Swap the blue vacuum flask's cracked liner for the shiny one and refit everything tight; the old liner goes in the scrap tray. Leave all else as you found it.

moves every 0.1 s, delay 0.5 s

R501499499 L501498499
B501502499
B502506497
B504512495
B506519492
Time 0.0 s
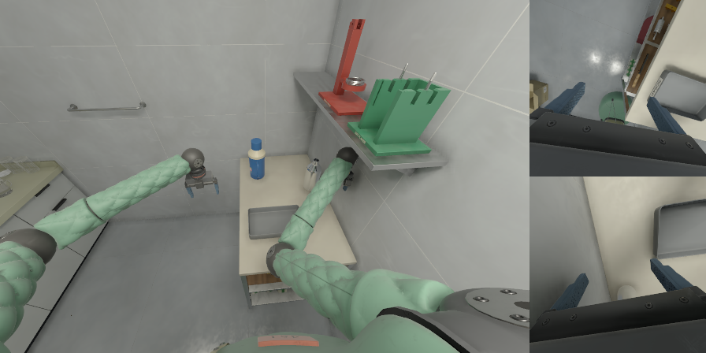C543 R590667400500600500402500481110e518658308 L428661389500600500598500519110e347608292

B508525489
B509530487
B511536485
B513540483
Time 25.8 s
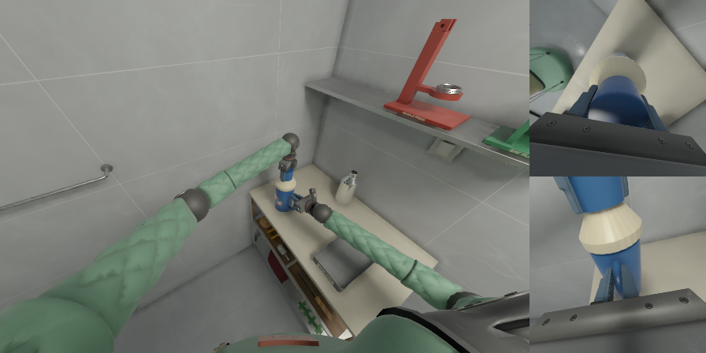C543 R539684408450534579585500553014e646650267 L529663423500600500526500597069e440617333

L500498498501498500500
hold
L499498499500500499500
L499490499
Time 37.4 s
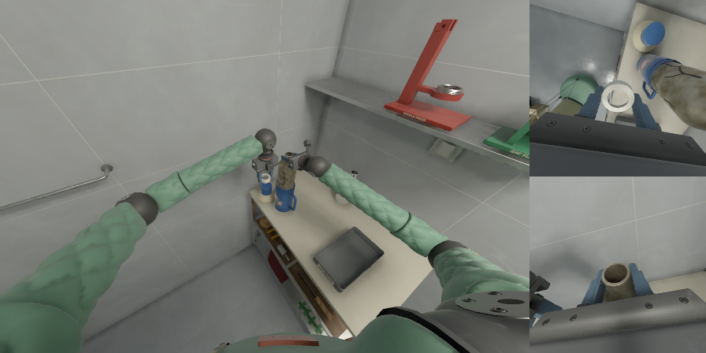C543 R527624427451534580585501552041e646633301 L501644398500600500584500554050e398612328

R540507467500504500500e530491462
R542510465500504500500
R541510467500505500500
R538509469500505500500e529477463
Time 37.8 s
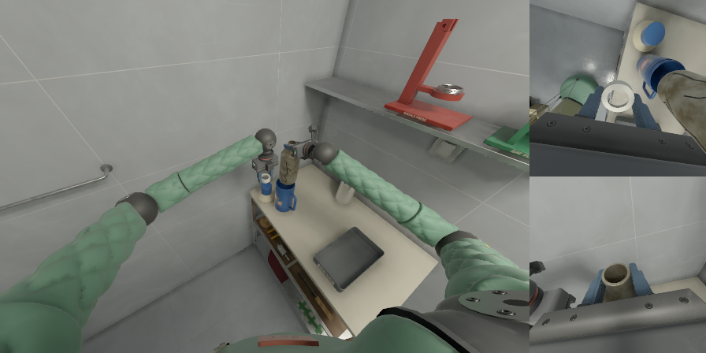C543 R532611424453534581586501550041e651627300 L501644398500600500584500554050e398612327

R534508472500504500500e526476466
R530507475500504500500e520481469
R529507477500504499500e516485470
R528506478501504499500e514487471
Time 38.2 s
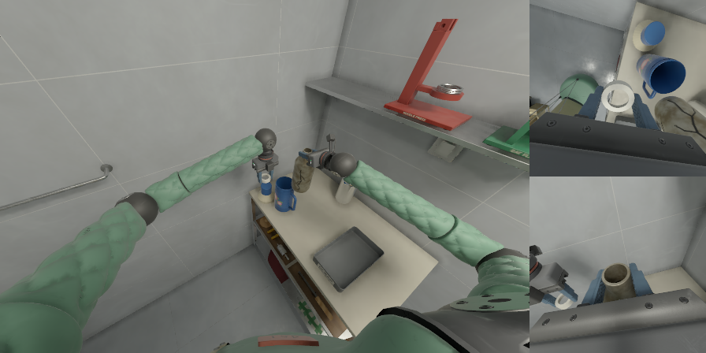C543 R550616410458533584590501545041e666620282 L501644398500600500584500554050e397612328

R527505478501503500500e512488471
R526505478500503501500e507496469
R526505478500503500500e500508465
R526506477500503500500e498511461
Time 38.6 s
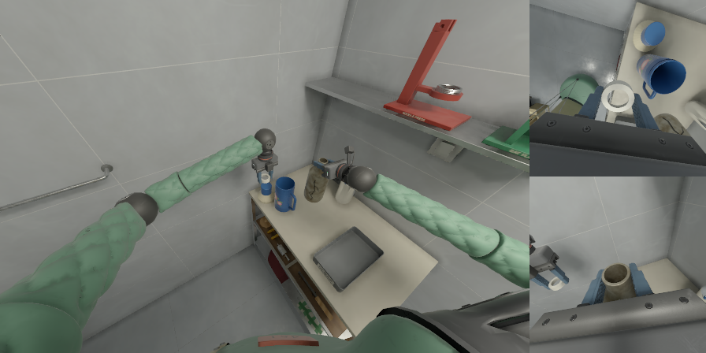C543 R564620399463534587592500539041e677611266 L500644398500600500584500554050e397612328

R528506477500504500500
R529506476500504500500
R531507474501504500500
R534507472501504500500
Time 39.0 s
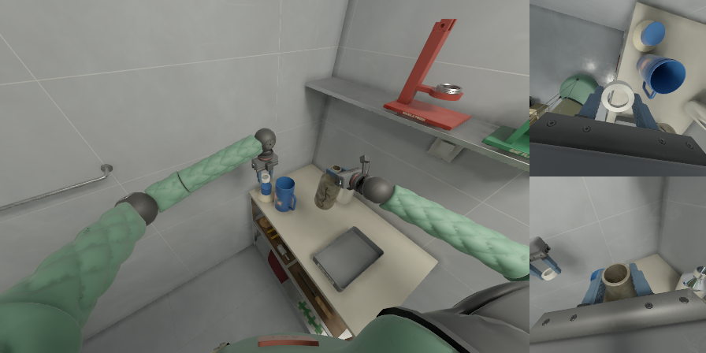C543 R576623390467534588594500535041e680608249 L500644398500600500584500554050e397612328

R537508470500504500500e495497452
R540509468500505500500e493496449
R540512467500506500500e490497450
R538519469500506500500
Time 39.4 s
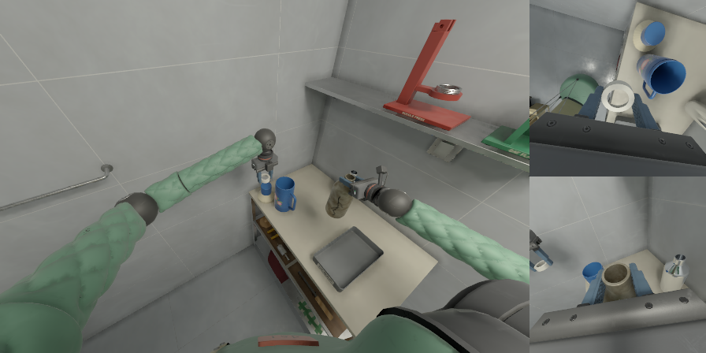C542 R589627380472534590595500530041e680608229 L500644399500600500584500554050e397612328

R531528475501506500500
R523541482500506500500
R512547490500505500500
R505549496500505500500e470542492
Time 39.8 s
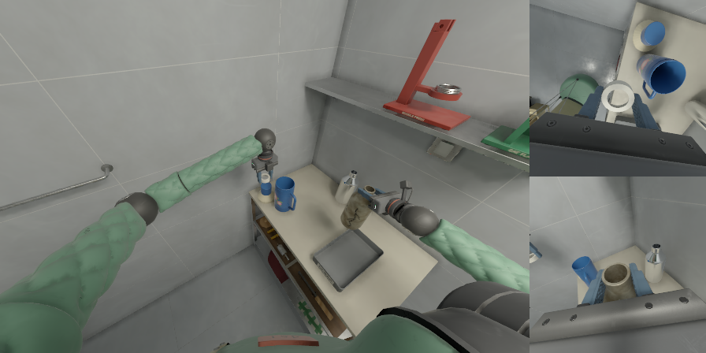C542 R607632367478534592597500523041e677606204 L500644399500600500584500554050e397612329

R501544498499504501500e472539497
R499534498499503501500e481527501
R499525497e487518503
R499517498e493511505
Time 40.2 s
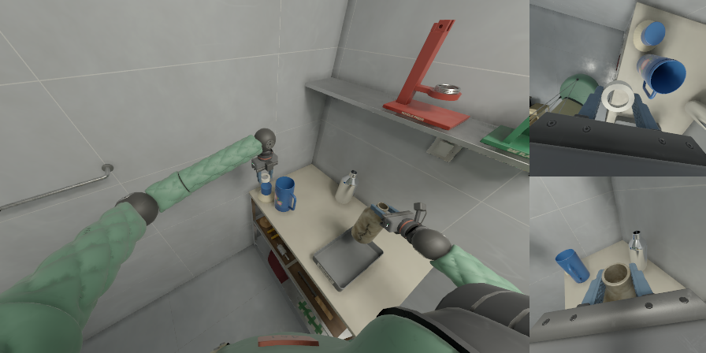C542 R618649360486533593599500515041e666616190 L500644400500600500584500554050e397612330

R499512498e497507506
R499504498e501503506
R500501498e502501506
R500500499e503501506
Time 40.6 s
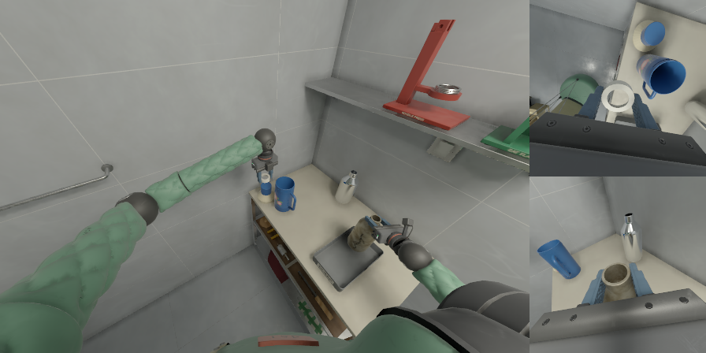C542 R618666360491533594600500510041e655629186 L500644399500600500584500554050e397612329

Re503501507
hold
hold
R500500498500500500525
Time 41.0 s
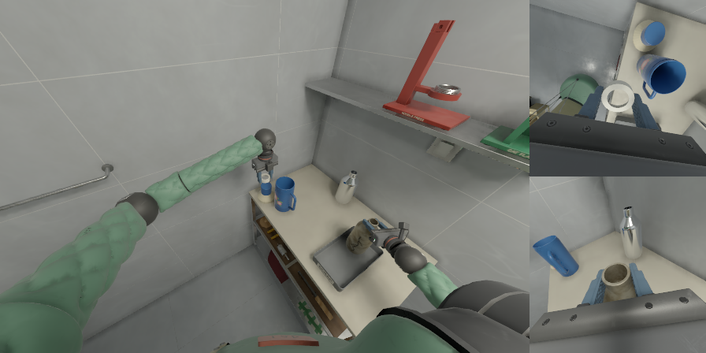C542 R618670360490533594599501510041e653631186 L500644399500600500584500554050e397612329

hold
hold
hold
R499496493
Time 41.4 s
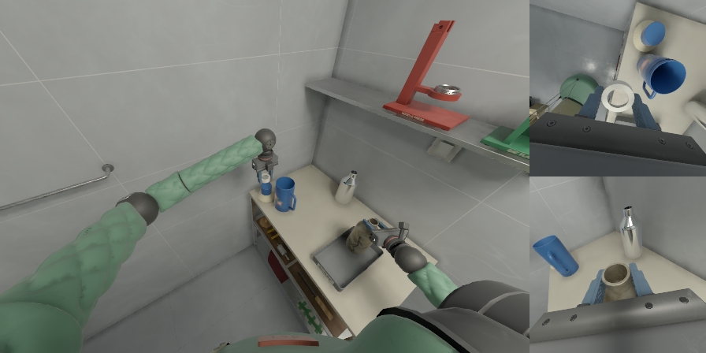C542 R619670360490534594599501510041e654631187 L501644400500600500584500554050e398612329

R500491480
R501487470
R502484466
R502484475
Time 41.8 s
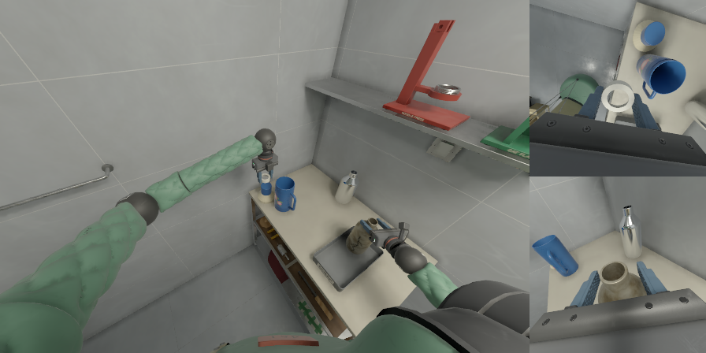C542 R619670359490534594599501510066e654631186 L500644399500600500584500554050e397612329

R502485495501501500500
R502486517
R502487536501501500500
R502488547e516518550
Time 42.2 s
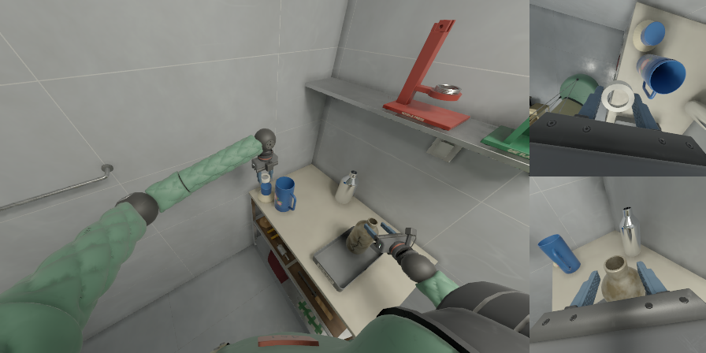C542 R619666349490534594600501510066e653624176 L500644399500600500584500554050e397612329

R503488551501501500500e514519555
R503490549501502500500e513515556
R504493549e511513557
R505497551501501499500e508514558
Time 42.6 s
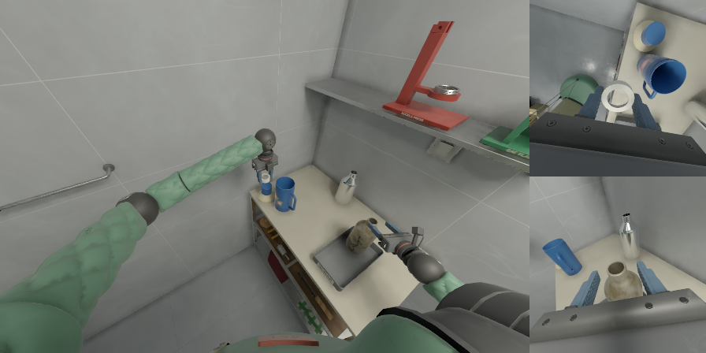C542 R621660355492533594600501509066e657624182 L501644400500600500584500554050e398612330

R506501551501501500500e506513558
R507505549501502500500e503512555
R509507549e500511554
R509508546501501500500e498509550
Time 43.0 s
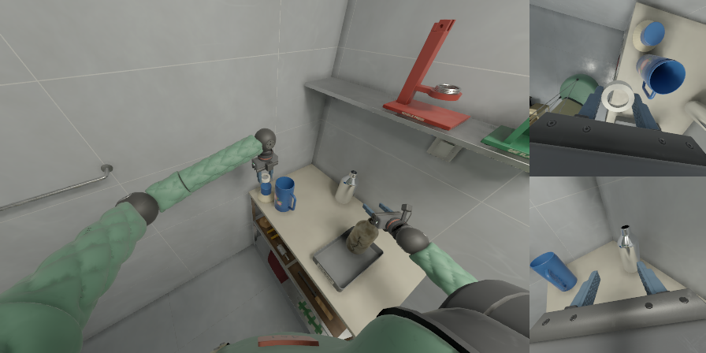C542 R622657377493532595600501507066e661631203 L500645399500600500584500554050e397612329

R507507540501501500500e497508545
R505505531
R504503523
R502501514500501500500
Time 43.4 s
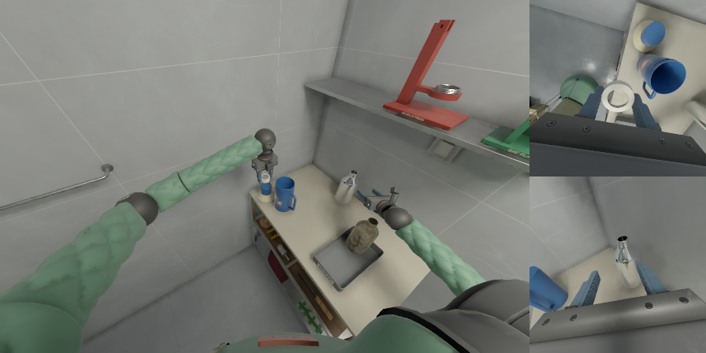C542 R626660400495530595600500505066e662637225 L500644399500600500584500554050e397612329

R500499506
R499499501
hold
hold
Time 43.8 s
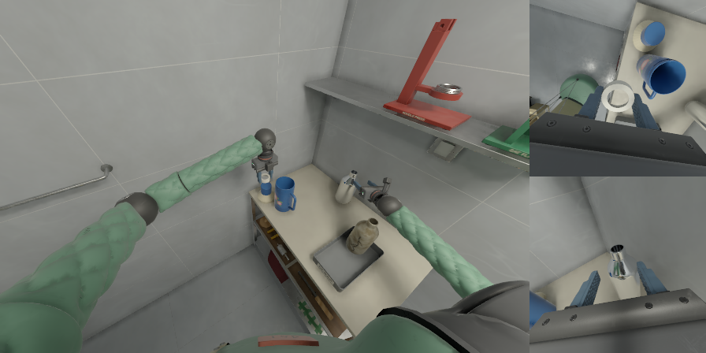C543 R629663415496530595600500504066e661638239 L500644399500600500584500554050e397612328

R499502512501500499500
R498506526
R497508534e490506540
R498508536e490505542
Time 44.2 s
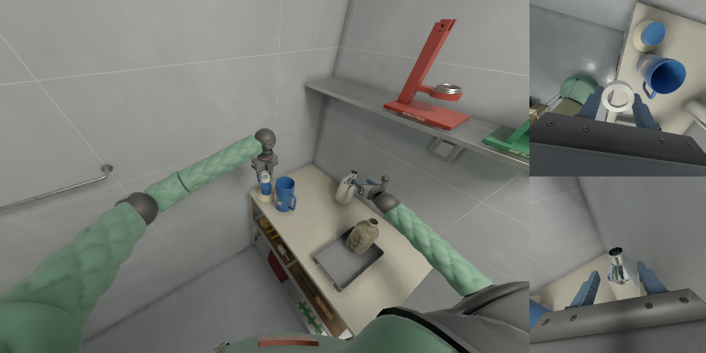C542 R629663417497530595600501503066e661639242 L500644399500600500584500554050e397612328

R498507532e491503538
R498505524e492501532
R499501514e494500523
R499499506e496500516
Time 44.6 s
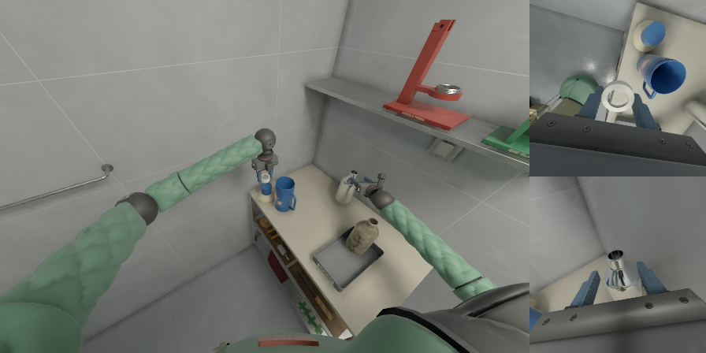C542 R629666428497529596600500503066e658641251 L500644399500600500584500554050e397612329

R499499501e498500511
Re498500509
hold
hold
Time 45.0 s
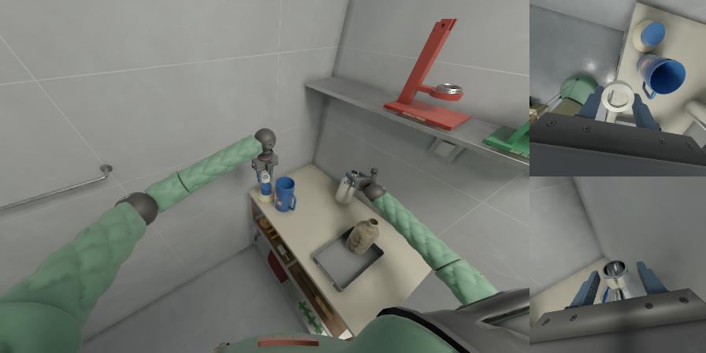C543 R628670439497529596600500503066e655642261 L500644398500600500584500554050e397612328

R499498499500499500467
hold
hold
hold
R499498498
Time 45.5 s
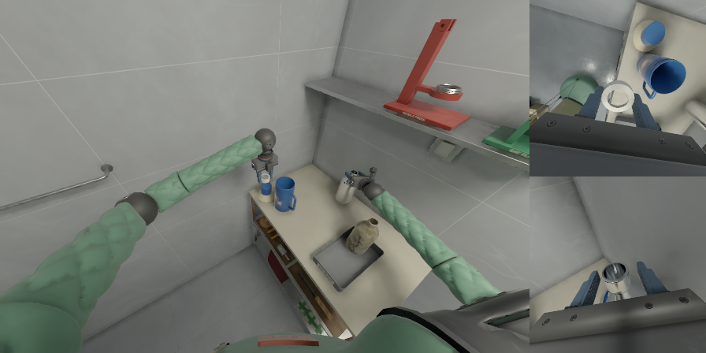C543 R628670440497529596600500503066e655642263 L500644398500600500584500554050e397612328

hold
R498492499
R497481501500500500504
R497466501500498500500
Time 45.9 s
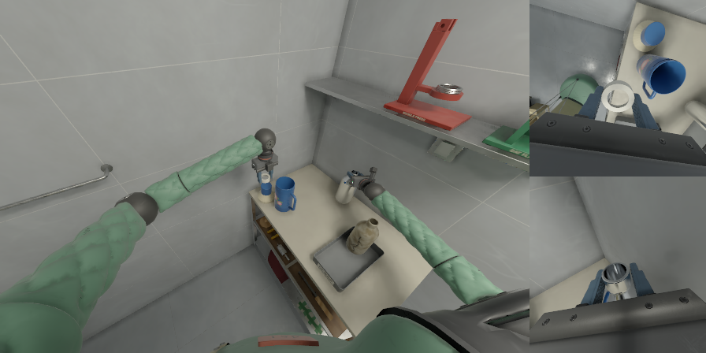C543 R628670440496529596600500504040e655642263 L500644398500600500584500554050e397612328

R497455499501496500500e522469513
R498447498501495500500e527461513
R498444498501494500500e530453515
R493444498501494499500e528450516
R486444497500493499500e524450517
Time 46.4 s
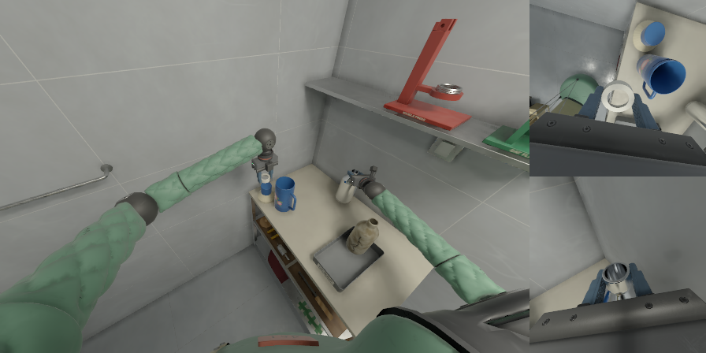C543 R628665440496529596600500504040e659637264 L500644398500600500584500554050e397612328

R475452495500493499500e517459517
R463459494501493500500e509472518
R453471492501493500500e500489519
R448481492501493500500e493502520
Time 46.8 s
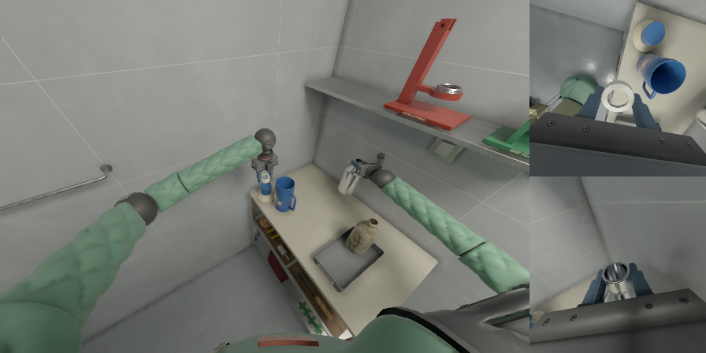C543 R626643440488529595599501512040e672617267 L500644398500600500584500554050e397612328

R446487492501493500500e489511520
R445489491500494500500e486515521
R443490490500494500500e484516523
R444489491501494500500e483516524
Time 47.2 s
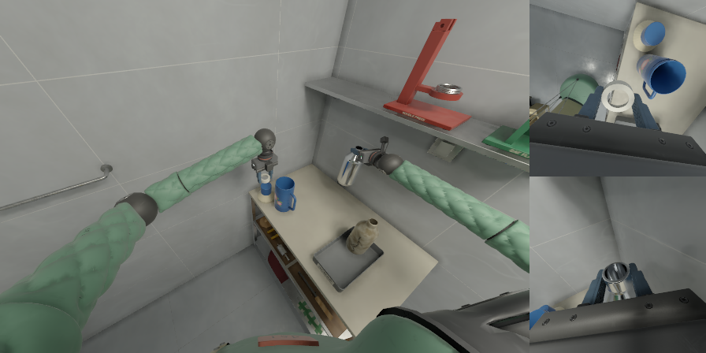C543 R614625439479529593597500522040e678604272 L500644398500600500584500554050e396612328

R443490491501493500500e481518525
R445490491500493500500e479518525
R445490491500494500500
R444489491500494500500
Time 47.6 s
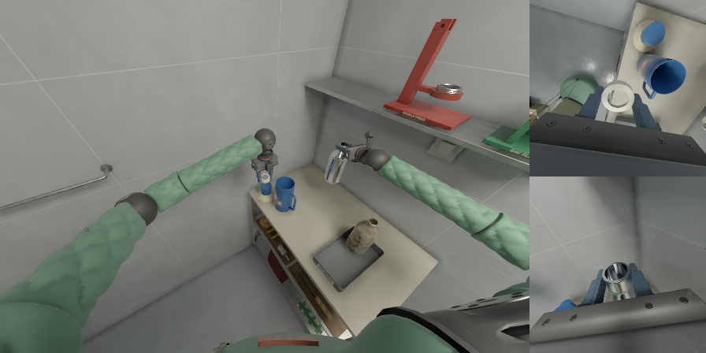C543 R590620435470529591595500531040e673609279 L500644398500600500584500554050e397612328

R444490491500494500500e474518528
R446490491501494501500e472519526
R449491491501494501500e473517525
R455491492500495500500e475513524
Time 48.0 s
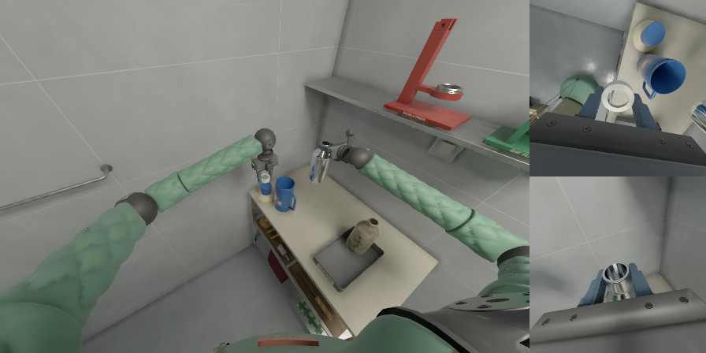C543 R566617432462529588592500540040e665617287 L500644398500600500584500554050e397612328

R463492493500496500500e479510521
R473494494501497500500e483507516
R483496495500498500500e488504511
R491496497
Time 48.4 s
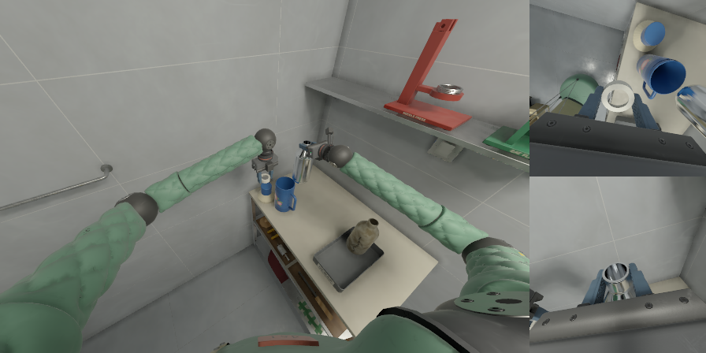C543 R542614429454529584588500548040e655625297 L501644398500600500584500554050e397612327

hold
R499498498501499500500
R499497498
R499497498500500500500
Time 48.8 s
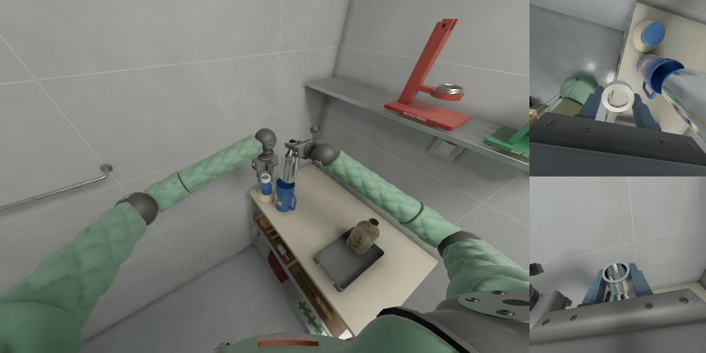C543 R528612427450529581585500553040e649628303 L501644398500600500584500554050e398612327

hold
hold
R499509498
R500521498500501500500
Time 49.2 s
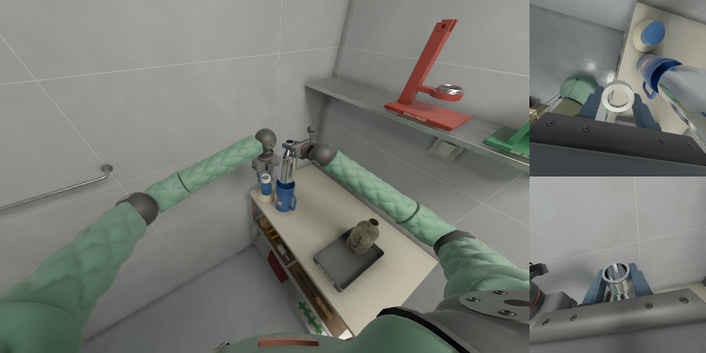C543 R527612427449529581584500554040e648628303 L501644398500600500584500554050e398612328

R500527498
R500529498e492515493
R500536498e490518490
R499545498e489520488
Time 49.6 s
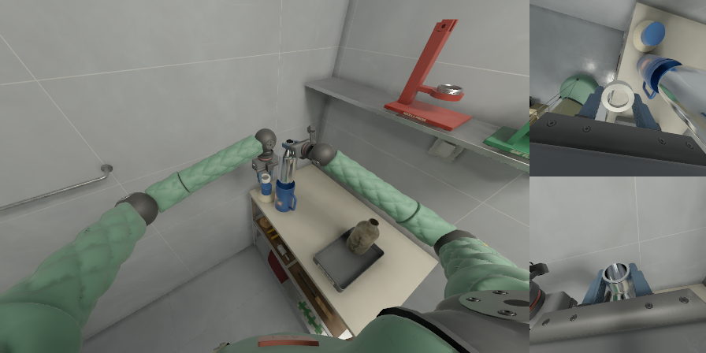C543 R527612427449529581584500554040e648628303 L501644398500600500584500554050e398612327

R499547499e489518489
R499548498e488518489
R499547498e487518490
R500546498e487517491
